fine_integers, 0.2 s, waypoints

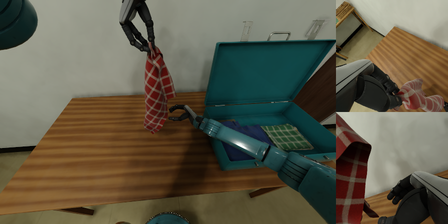R 585 -18 138, 11 95 -30, 99 -8 10, 38, tips 15 20 124, 21 73 125, 4 74 125. L 552 60 479, 5 -38 -92, -8 -92 37, 0, tips 14 -37 125, 22 -50 125, 4 -51 126. Base. Head 0 46. Camera 152 0 596, 70 0 -72, 0 -100 0
58501,-1752,13807,-14711,-14586,-11771,3790,1478,2040,12408,2100,7301,12521,419,7360,12511,55202,5995,47851,27514,-1038,870,0,1433,-3700,12491,2176,-5036,12538,412,-5111,12560,0,0,0,3,7970

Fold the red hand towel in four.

59099,-1171,13693,-14395,-14828,-11585,3803,1491,2026,12410,2097,7305,12518,422,7363,12507,55194,6003,47861,27506,-1037,865,0,1642,-4874,12119,2056,-4269,12230,444,-4782,12398,-17,0,0,3,7957
